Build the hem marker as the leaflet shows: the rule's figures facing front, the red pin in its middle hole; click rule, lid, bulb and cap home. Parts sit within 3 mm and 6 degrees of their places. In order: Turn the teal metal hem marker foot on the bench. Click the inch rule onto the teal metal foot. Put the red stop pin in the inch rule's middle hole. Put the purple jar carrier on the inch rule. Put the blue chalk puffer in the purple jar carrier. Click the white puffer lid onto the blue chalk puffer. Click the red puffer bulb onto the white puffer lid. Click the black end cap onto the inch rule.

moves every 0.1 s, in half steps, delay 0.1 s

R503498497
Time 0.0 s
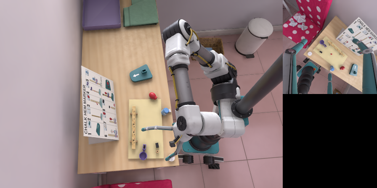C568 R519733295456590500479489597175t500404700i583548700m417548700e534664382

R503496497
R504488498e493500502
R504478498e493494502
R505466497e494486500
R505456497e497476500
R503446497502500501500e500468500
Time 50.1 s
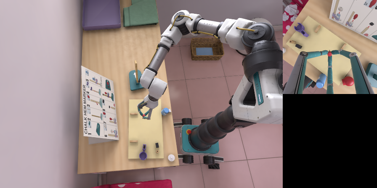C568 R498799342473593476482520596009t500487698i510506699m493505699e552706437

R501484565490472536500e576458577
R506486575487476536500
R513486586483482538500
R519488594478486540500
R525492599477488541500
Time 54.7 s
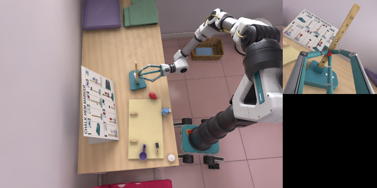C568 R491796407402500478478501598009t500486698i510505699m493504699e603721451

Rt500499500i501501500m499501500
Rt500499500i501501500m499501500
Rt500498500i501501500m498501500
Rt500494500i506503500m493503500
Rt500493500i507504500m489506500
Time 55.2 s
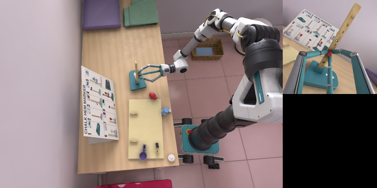C568 R491796407402500478478501598015t500484698i512507699m491505699e602721451

Rt500496501i507505501m489506501
Rt500500501i505504501m491505501
hold
Rm497502500
hold
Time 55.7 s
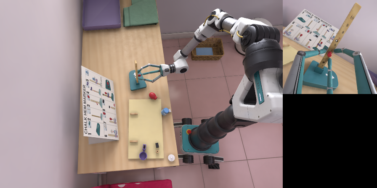C568 R491796407402500478478501598034t500478699i520512699m478512699e602721451

Rm503499500
Rm504498500
Ri499499500m504498500
Ri498498500
R517496502t500493500i504502500m495503500
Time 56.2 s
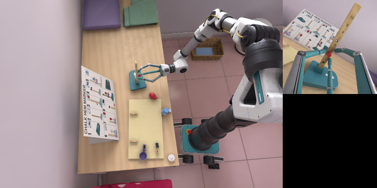C568 R491796407402500478478501598033t500479699i521512700m480512700e602721451

R542496507t500492500i506503500m492504500
R561496506497500497500m493503500
R561496495490502494500m498501500
R544492477479506487500t500499500
R519490461471510482500
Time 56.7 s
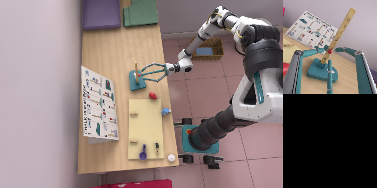C568 R499795408402502479479504598047t500471699i526515700m473515700e606718453

R504488447464514477500
R495488442461516474500
R493488441461516474500
R493488441460516476500e504508495
R492488440462518477500e502514491
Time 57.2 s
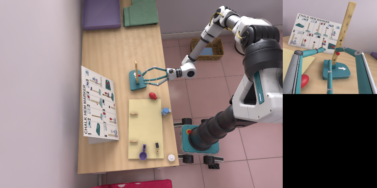C568 R500794398402514487492532594047t500470699i526515700m474515700e610718453

R493490438462520477500
R492490437462522477500
R493490435460522478500
R493492432462524480500
R491492431462524480500
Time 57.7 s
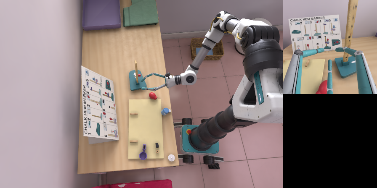C568 R498794386404528495512557581047t500470699i526515700m474515700e611723450

R492494427462524480500
R494494425461520481500
R494494422459516480500
R492494421459512480500
R492496418458508479500
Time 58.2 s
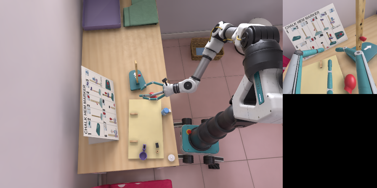C568 R496794371409541499532574559047t500470699i526515700m474515700e611733441

R492498416456508477500
R493500414456508477500
R493500411457510476500
R494502410459510474500
R494502410459512474500
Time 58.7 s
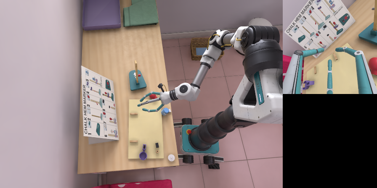C568 R495795354416553490548582531047t500470699i526515700m474515700e608740432

R497504412460512473500
R498504418461514474500
R499506419463512473500
R501508423465512470500
R504510426467508465500
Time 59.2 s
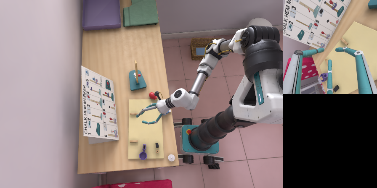C568 R494797335426564480565576503047t500470699i526515700m474515700e604747421

R504510429469504462500
R506512433472498459500
R507512434473496458500
R510516440477494456500
R513516442477494456500
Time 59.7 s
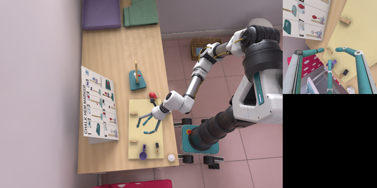C568 R496800320445576466583554487047t500470699i526515700m474515700e595749415

R512520447479496455500
R512520450480496453500
R512520450481496452500
R514520451483496453500
R514518454484496457500
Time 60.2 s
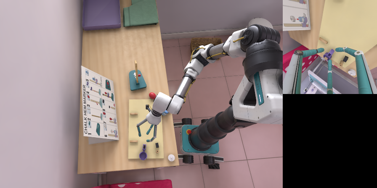C568 R500806309473584453596522484047t500470699i526515700m474515700e582748411

R512514460489498464500
R509510471493498475500
R505504483496498486500
hold
hold
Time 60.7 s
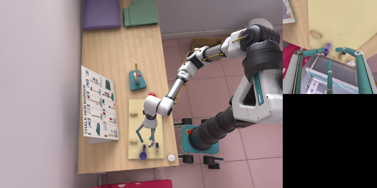C568 R503809302491584446599501485047t500470699i526515700m474515700e574747406

hold
hold
hold
hold
R502500501
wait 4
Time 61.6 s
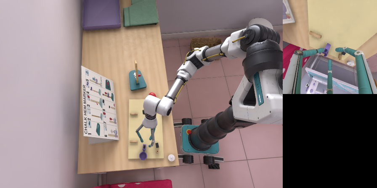C568 R503809302492584446599501485047t500470699i526515700m474515700e573746406

Rt500496500i498499501m502499501
hold
Rt500496500
Rt500498500i498499501m502499501
Ri498499501
Rt500499500i497499500m502499500
Ri496498500m503498500
Rm503498500
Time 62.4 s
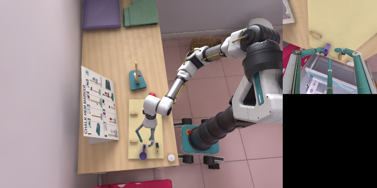C568 R503809302492584446599501485045t500465699i522513701m477513701e573746406

Ri497498500m503498500
Ri496498499m503498500
Ri496498499m503498500
Rm503498500
Ri497498500m503498500
Rm504498499
R501506490500502500500i497498500m504498499
R499518480i497498499m504498499e504510477
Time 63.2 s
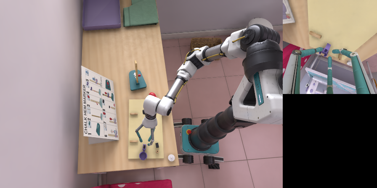C568 R503809302492584446599501485033t500464699i514508701m486508701e573746406

R498530469498502499500i497498499
R498536466498502499500i497498500m503498500
R498536469i497499500m503498500
R498536472i497499500m503498500
R499528480m503499499
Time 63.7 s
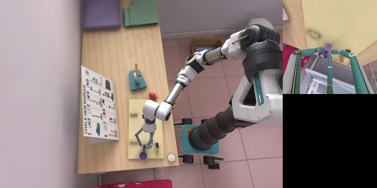C568 R502815297492584446599499484025t500464699i509505700m490505700e573748401

hold
Ri499499500
R501500498
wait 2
Rt500505500i495497500m503498500
hold
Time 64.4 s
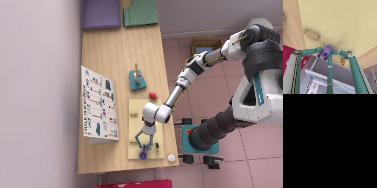C568 R502818295491584446599500484022t500465699i507504700m493505699e573749398

Rt500505500m503498500
Rt500505500m504498500
Rt500505500
Rt500505500
Rt500508498i487493494m512494495
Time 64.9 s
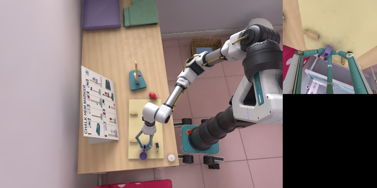C568 R502818295491584446599500484013t500473700i505502701m495503700e573749398

Rt500524492i467481481m532482482
Rt500539483i451472464m548473465
Rt500542481i448470459m551471460
Rt500541482i447470459m551471461
Rm551470461
hold
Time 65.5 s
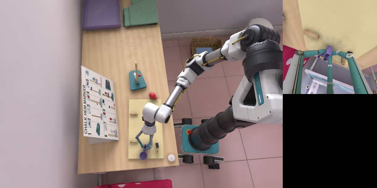C568 R502818295491584446599500484007t500478697i503503700m497503699e573749398

hold
R500472500
R496446505502502501500
R489428512503514500500
R484428521507528498500
R478430528507540498500
